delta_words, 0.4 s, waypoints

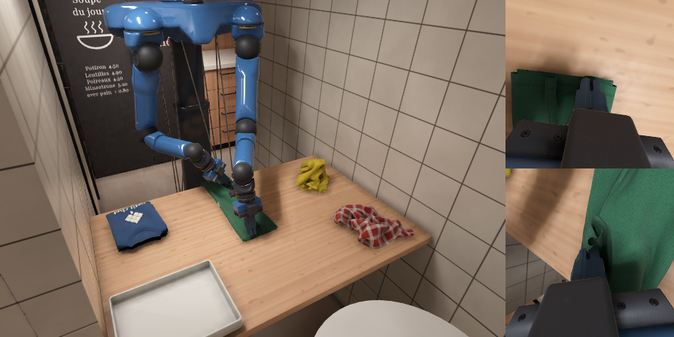R -100 783 1164, 58 79 19, -44 50 -75, 3. L 3 800 876, 15 95 -27, -88 0 -47, 3. Base. Camera 829, 1 52 86, 100 -1 0

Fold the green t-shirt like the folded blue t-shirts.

R left 33 up 29 near 17 tipnear 1 tipleft 4 close 3 L left 17 up 15 near 9 B500500500
